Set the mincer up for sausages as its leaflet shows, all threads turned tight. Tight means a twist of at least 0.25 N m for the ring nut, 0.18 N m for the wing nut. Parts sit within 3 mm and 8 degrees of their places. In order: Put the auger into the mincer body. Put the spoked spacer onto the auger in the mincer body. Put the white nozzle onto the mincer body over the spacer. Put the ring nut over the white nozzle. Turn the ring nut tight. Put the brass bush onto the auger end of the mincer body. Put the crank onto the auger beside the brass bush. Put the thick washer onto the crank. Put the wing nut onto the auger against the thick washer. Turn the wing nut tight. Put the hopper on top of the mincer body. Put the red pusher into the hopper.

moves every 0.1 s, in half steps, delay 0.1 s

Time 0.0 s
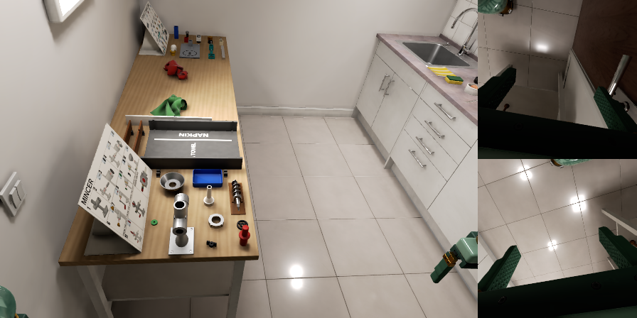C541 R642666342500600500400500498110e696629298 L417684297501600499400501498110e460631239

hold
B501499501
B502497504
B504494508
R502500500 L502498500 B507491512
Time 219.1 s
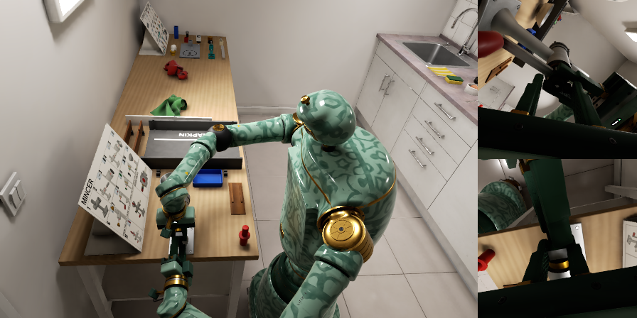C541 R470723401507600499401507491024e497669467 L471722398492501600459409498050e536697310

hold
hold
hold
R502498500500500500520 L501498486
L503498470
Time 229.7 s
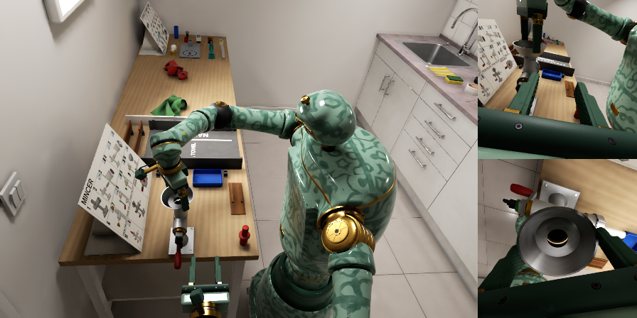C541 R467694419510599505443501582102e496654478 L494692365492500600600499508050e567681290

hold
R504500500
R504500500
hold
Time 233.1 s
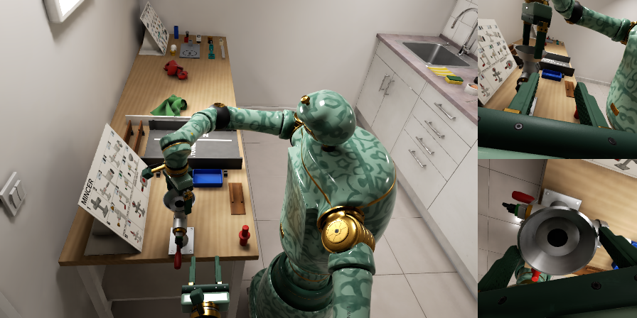C541 R468697420501600499443501582110e495658485 L494692365492500600600499508050e567681290

R500456500
R500476500
hold
hold
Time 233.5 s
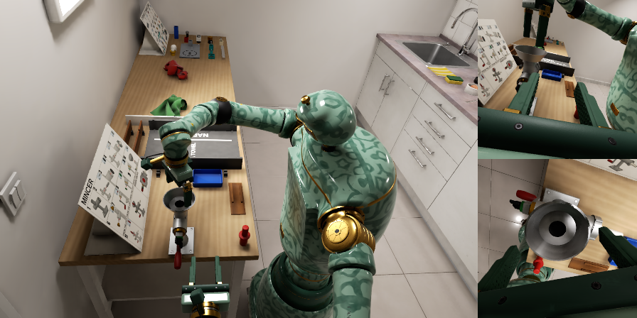C541 R468689420501600499443501582110e495653484 L494692364492500600600499508050e567681290

R510478501500488500460
R526458502500472500460
R560454503500458500460
R590466504500450500474e504484524
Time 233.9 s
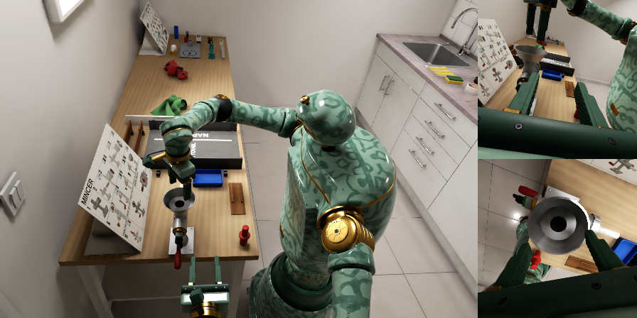C541 R470685420501600499435501576070e496649485 L494692365492500600600499508050e567681290

R606490505500450500500e500504524
R610516505500454500500e496522520
R606538505500460498500
R604550505500462498500
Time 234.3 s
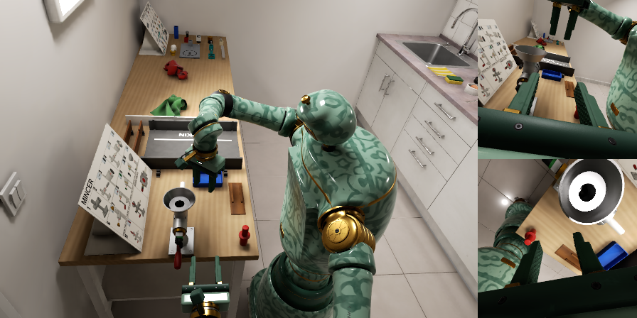C541 R494683421500600499411500546044e496651490 L494692365492500600600499508050e567680290

R598562504500464498500
R592572504500466498500
R580582501500466498500e495568486
R570590502500466498500
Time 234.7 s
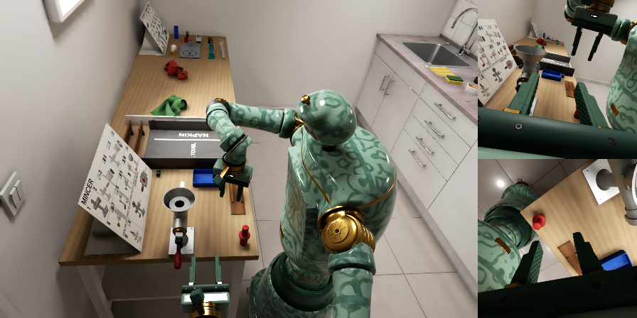C541 R513697422500600500402500521044e495662489 L494692365492500600600499508050e567680290

R556598503500468498500
R542600502500468500500
R528584500498474500500
R518562502498482500500
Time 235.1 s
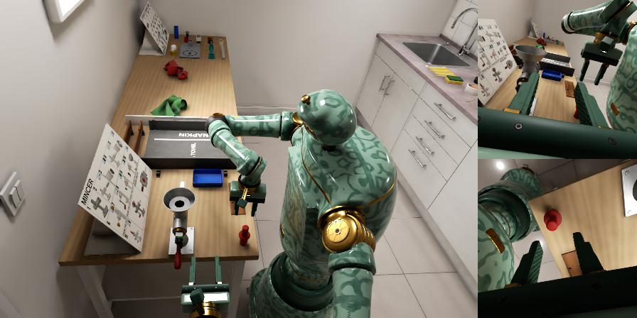C541 R523716422500600501400500500044e495672487 L494692365492500600600499508050e567680290

R508532503500490500500
R504510500
hold
hold
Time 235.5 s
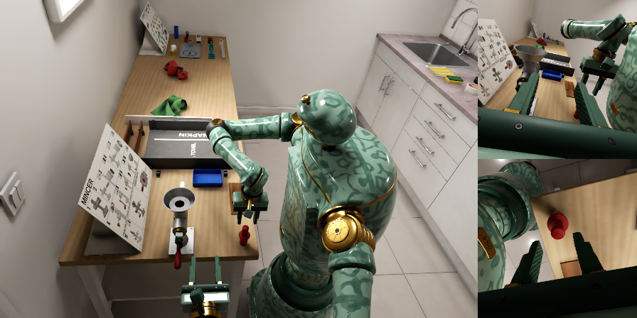C541 R525724422500600500400500491044e496677487 L494692365492500600600499508050e567680290

R500520502
R498542502e505536508
R498548500498500500500e507540509
R500542500
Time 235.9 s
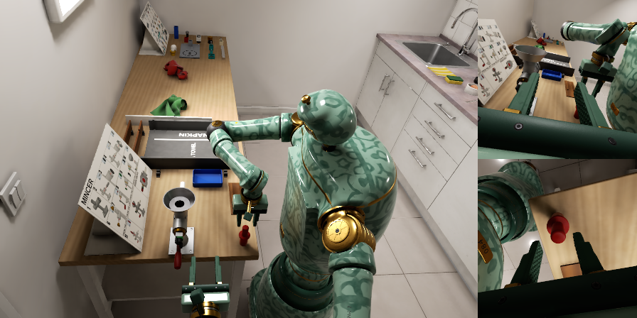C541 R525730422500600500400500492044e496683488 L494692365492500600600499508050e567681290

R500532500
R500522500
R500510500
hold
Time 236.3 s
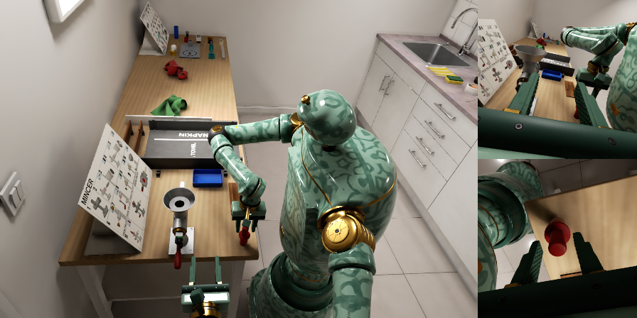C541 R525736422500600500400500491044e497685489 L494692365492500600600499508050e567680290

hold
R502498500500502500460
R502498500500502500460
R502500500500500500471
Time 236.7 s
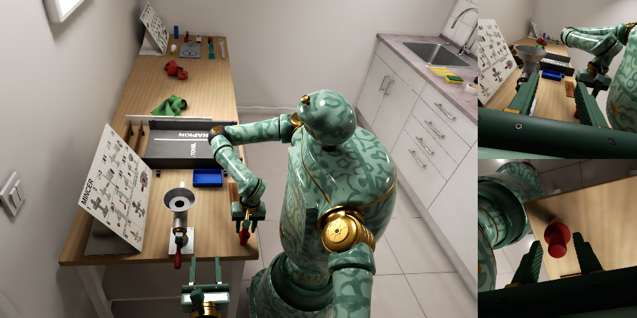C541 R525736422500600500400500492023e497685489 L494692365492500600600499508050e567680290

hold
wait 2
R500490502
R500474502
R498444500500502500500
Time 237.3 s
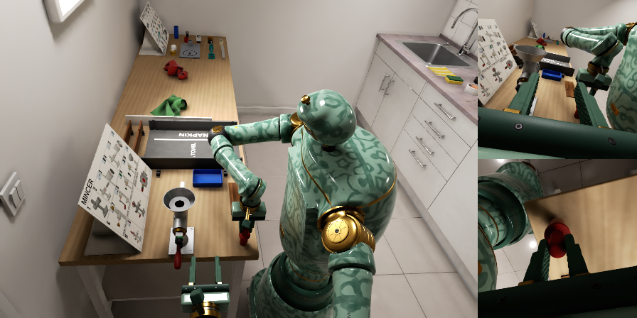C541 R525736422500600500400500492022e497685489 L494692365492500600600499508050e567680290

R496416500500504500500
R486396499500510500500
R476386500502514500500
R462384499502514500500e494428501
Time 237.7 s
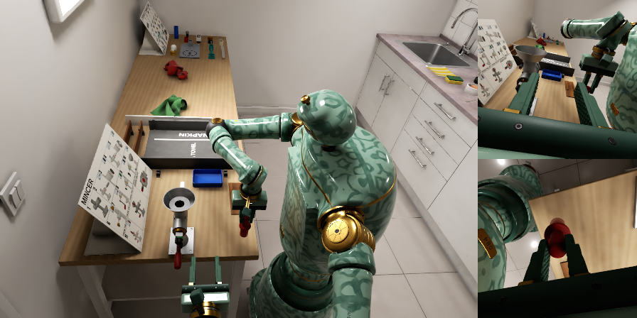C541 R523720422500600499400500495022e495675488 L494692365492500600600499508050e567680290

R454386498500514500500
R444392497500514500500
R436394499502516500500
R430398498502516500500
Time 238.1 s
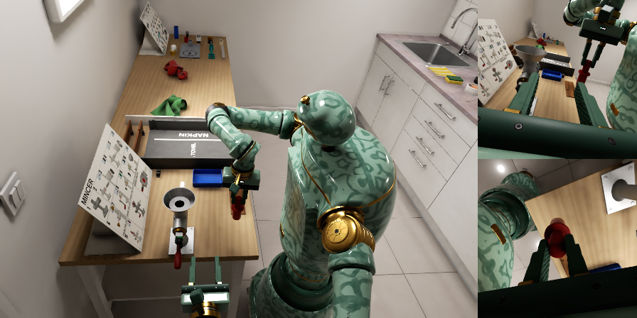C541 R512693422500600500400500507022e495654490 L494692365492500600600499508050e567681290

R424402498500514500500
R418408497500514502500
R412416497500516502500e519436486
R404428496500518502500
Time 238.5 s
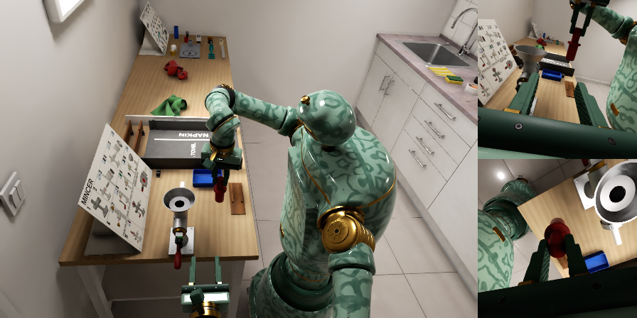C541 R496673421501600500402501518022e499638489 L494692365492500600600499508050e567681290

R396444497500522502500
R396484497502526502500
R406528498502526502500
R436554499500522502500
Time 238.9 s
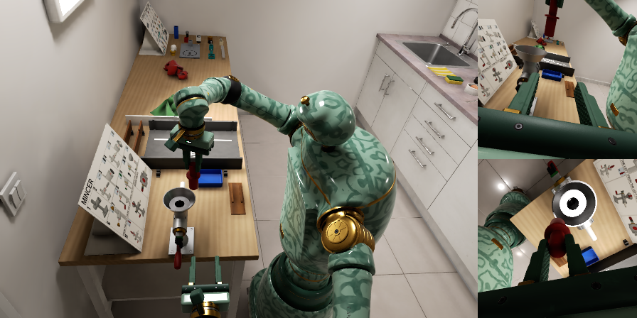C541 R475665420501600500406501534022e501634482 L494692365492500600600499508050e567681290

R468558499500514504500
R490538501
R500514500500502500500
hold
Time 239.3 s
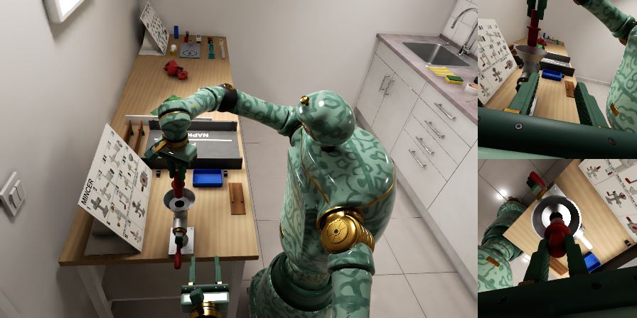C541 R468674420500600500409500542022e499639482 L494692365492500600600499508050e567681290

hold
hold
hold
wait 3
R504518500
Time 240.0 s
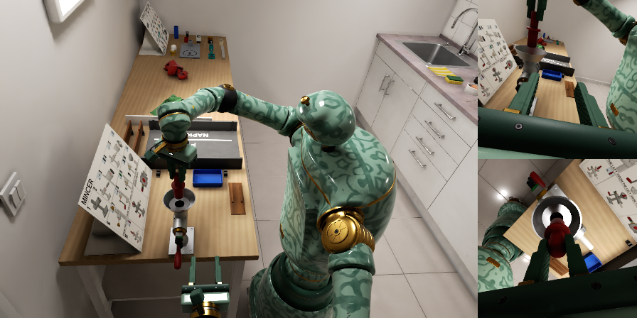C541 R468674420500600500409501542022e499639482 L494692365492500600600499508050e567681290

R506536501
R504536500
R502524500
R502512500
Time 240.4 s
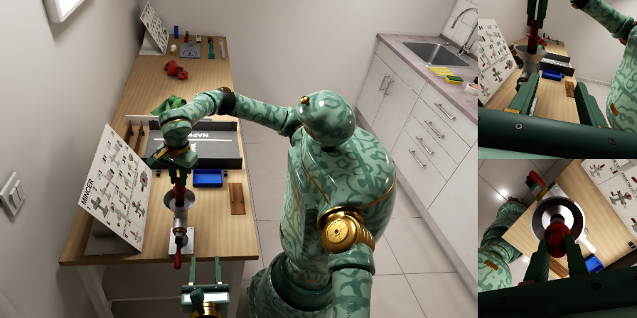C541 R469680420501600500409501542022e498643483 L494692365492500600600499508050e567681290

hold
hold
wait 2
R500498500
R500500500e498512500
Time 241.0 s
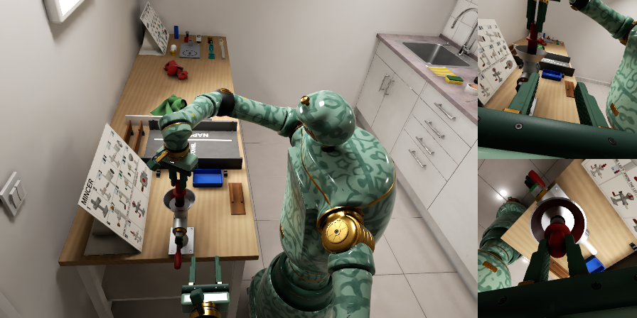C541 R469682420501600500409501542022e497644484 L494692365492500600600499508050e567681290

R500504498e498514500
R500510498e498512500
R500516500e498510502
R500522500
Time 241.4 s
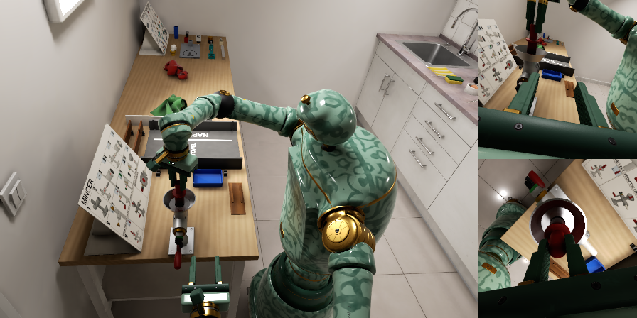C541 R468683419501600500409501542022e497646483 L494692365492500600600499508050e567680290

R502522500
R502524500
R502522500
R502524500498500500500
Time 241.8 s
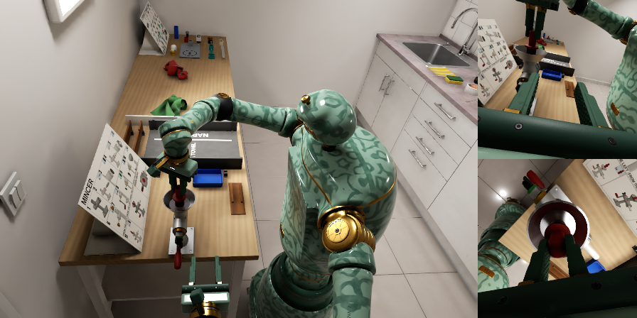C541 R468688419500600500409500542022e496649484 L494692365492500600600499508050e567680290

R502524500
R502522500
R502520500
R502514500
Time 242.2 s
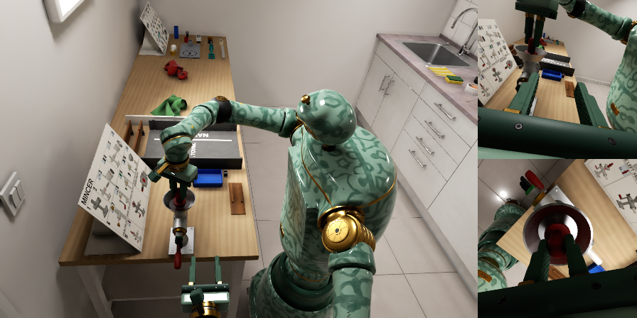C541 R468693419500600499409501542022e495653485 L494692365492500600600499508050e567680290

R502510500
R502506500
hold
hold
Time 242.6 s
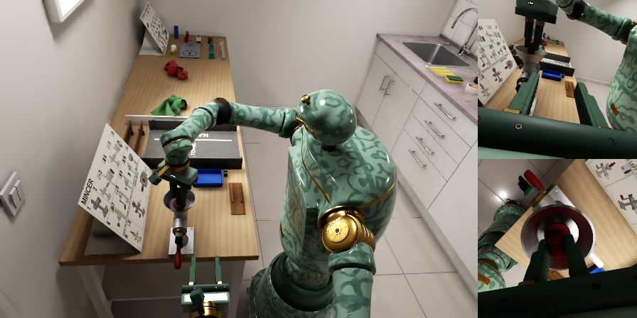C541 R468695419500600499409500542022e495654485 L494692365492500600600499508050e567680290

hold
R500504500500500500522
hold
hold
hold
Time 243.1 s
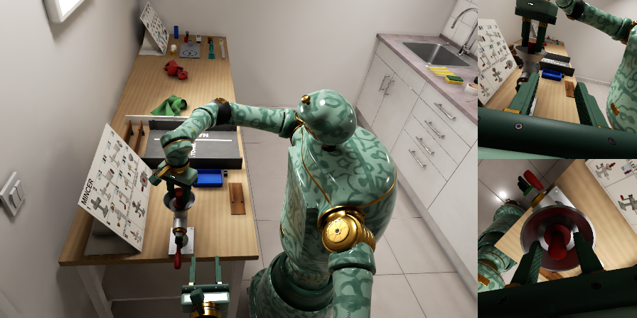C541 R468696419500600499409500542044e495655485 L494692365492500600600499508050e567680290

R502490500
R502476500
R502456500
R502436502
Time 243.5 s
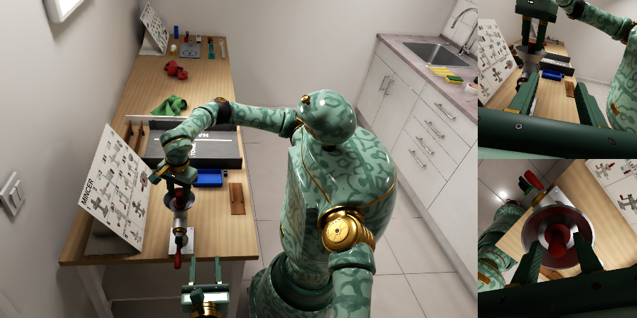C541 R468694419500600499410501543044e495653485 L494692365492500600600499508050e567680290

R499416512
R498402526
R497408534
R499428534
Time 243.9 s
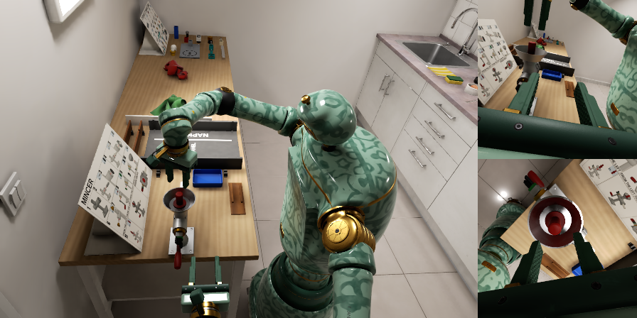C541 R468677422500600499409500542044e498641485 L494692364492500600600499508050e567680290

R500456526
R499480514
R500496504
hold
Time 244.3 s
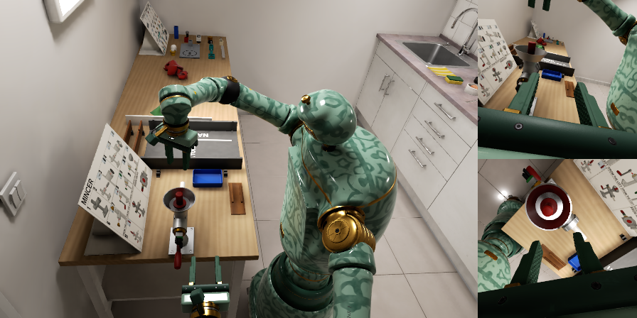C541 R468666427500600499409501542044e501634488 L494692365492500600600499508050e567680290

hold
hold
hold
hold
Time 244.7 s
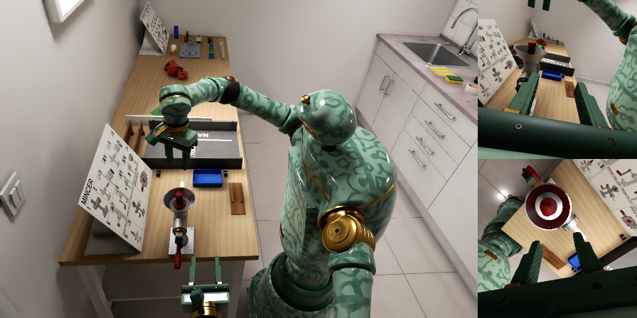C541 R468667427500600499409501542044e501634488 L494692365492500600600499508050e567680290

hold
hold
hold
hold
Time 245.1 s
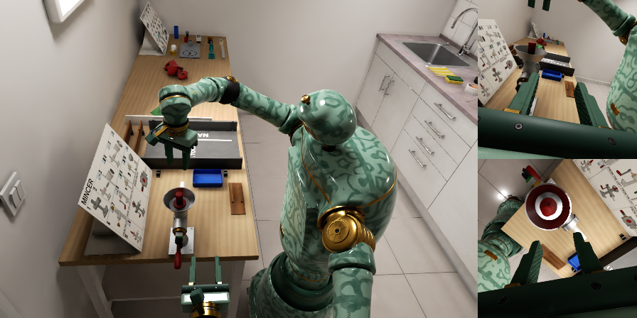C541 R468667427500600499409501542044e501634488 L494692365492500600600499508050e567680290

done
